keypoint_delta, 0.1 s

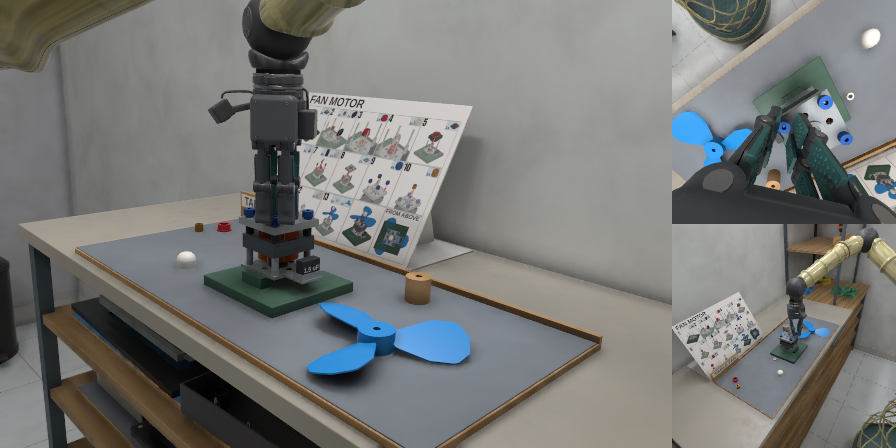R -72 186 780, 0 100 0, 10 0 99, 18. Camera 326, 1 26 97, 100 -3 0

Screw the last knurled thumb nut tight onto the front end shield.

R500500500500500510498500490
